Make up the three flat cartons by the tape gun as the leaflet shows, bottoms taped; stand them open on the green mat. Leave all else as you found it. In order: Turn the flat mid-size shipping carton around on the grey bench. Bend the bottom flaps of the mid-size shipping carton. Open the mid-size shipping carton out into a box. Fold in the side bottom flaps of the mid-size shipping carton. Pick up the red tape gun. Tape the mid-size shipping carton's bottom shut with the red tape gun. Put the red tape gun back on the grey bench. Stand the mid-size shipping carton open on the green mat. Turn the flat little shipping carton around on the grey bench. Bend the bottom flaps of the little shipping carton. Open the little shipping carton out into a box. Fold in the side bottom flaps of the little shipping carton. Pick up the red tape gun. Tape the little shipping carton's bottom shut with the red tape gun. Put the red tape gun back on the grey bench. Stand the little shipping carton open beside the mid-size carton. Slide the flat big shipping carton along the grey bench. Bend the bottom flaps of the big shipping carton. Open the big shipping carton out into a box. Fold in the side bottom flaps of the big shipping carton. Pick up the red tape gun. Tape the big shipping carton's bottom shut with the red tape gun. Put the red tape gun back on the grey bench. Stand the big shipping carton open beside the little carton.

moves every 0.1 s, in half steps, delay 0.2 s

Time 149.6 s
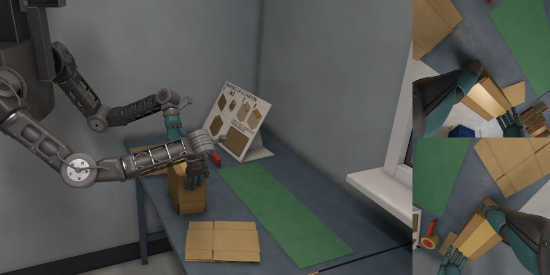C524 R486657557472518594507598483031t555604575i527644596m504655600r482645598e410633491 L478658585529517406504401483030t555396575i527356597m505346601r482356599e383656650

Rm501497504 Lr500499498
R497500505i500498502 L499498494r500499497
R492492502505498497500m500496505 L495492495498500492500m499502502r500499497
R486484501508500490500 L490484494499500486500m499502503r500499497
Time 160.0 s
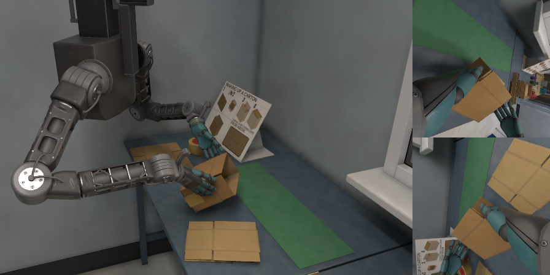C524 R492660548518504598559579486031t555604575i527643597m505655600r483644598e383633473 L498661583486504401440420506031t555396575i527356597m504344598r482355597e423659691

R524504465503496463500m500491509 L530502460482512466500m501511512r501502502
R531508462503496463500m500492509 L536508453482512466500
R540512458500496462500i500499501 L541512446482512466500i500501500m500512513r500501501
R545516455498494461500i500500501r500501500 L548516441484512465500m500512513r500500499
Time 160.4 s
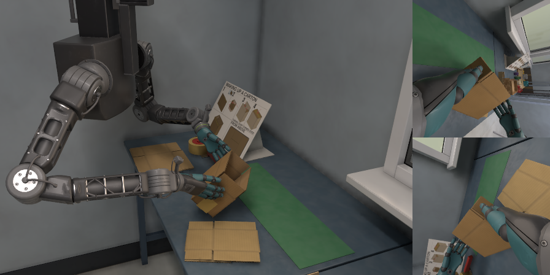C524 R495661540519501598577561484030t555604575i527643597m505655600r482644598e378638479 L503661577478501402423438517031t555396575i527356597m505344599r482356598e428660690

R553520452498492461500i500500501 L554520436484512465500i500500499m500513513
R557522447499492463500i500499502m500491511 L557522432487510466500r500499499
R562522448498492466500m500490511 L558522429488510468500i500498497m500513513
R563524449497492469500m500488513 L555522429488508470500i500497496
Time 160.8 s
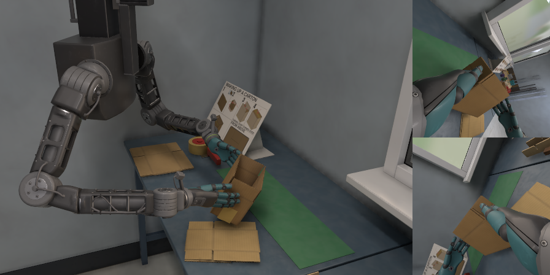C524 R505665528519500598591538482032t555604575i527644596m505656598r482646597e383649489 L514665567473499404411462525030t555396575i527359600m504345600r483356598e439661682

R563524451497492470500i500498502m499489512 L554524427489508472500e550502407
R562524454498492472500m500488513 L555524429491508476500m501512512e549494401
R567522463498492477500 L559520436493504479500e544490399
R571516472497494484500m500487513r501499500 L557514441493500484500
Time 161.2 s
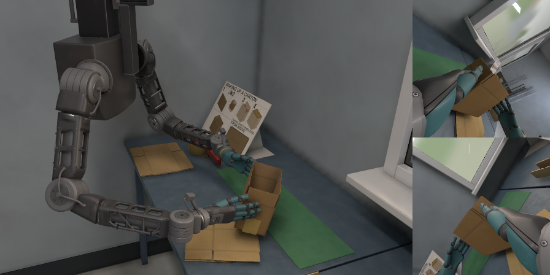C524 R517670515519501598597516481031t555604575i526643597m504656599r482645597e399656496 L527671555472500404405484528029t555396575i526359601m504346601r483355598e449663666

R573510486498496490500m500487513r500501498 L555510448496496491500m501513512
R579506499r500500499 L557504456498492496500e549472444
R582504506502496499500i501500500m500487512 L561502461499490498500m502513512e559468460
R582502506500496500500m500487513r500499501 L564500462498490501500i501498497m502513513e557464456
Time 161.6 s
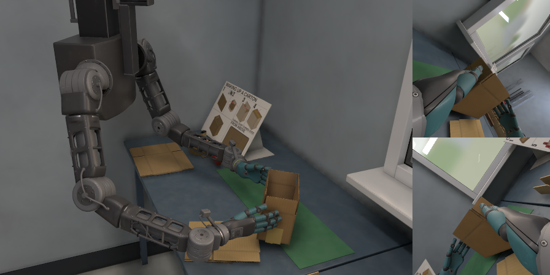C524 R532674506521501598598504479030t555604575i526642598m504654601r482645597e418655498 L541675544477500403403496523029t555396575i526359600m504346602r483355598e456661648

R581504505500496500500i500501499 L560500459498490501500e555462446
R574502503500496500500m500487513 L554500460499492498500i500497496e549458444
R548500509 L535498471499498498500i500497495e535468462
Rm500486513r500499501 Li500496495m501512512e520482482
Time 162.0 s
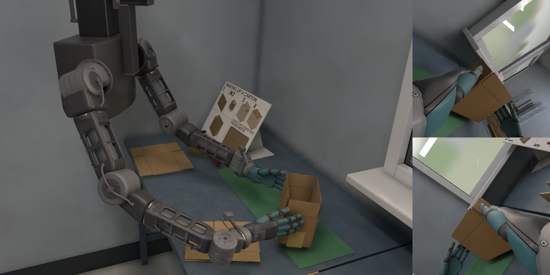C524 R549676504524500597597504476030t555604575i527643597m504654601r482645597e437649499 L555676539490500401401496510028t555396575i527359601m505347602r483355598e465655639

Rr500500501 Li500497495
R497502517500492500500m500486513 Li500497494
R500498515 Li500497494
Li500498496m500513513
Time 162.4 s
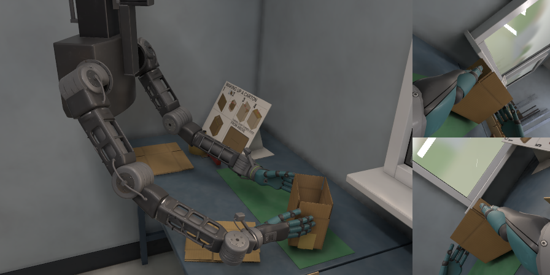C524 R555676503526501597597504474030t555604575i527643597m504653602r482645598e445645500 L560677536494501400400496505030t555396575i527358599m505346601r483355598e469652635

Rr500500499 Li500498498
R498500514m501487513
R500510515501494497500r500500499 L496506486497506499500
R504520518501496497500 L499518483497504499500i500499498m501514513e516480477
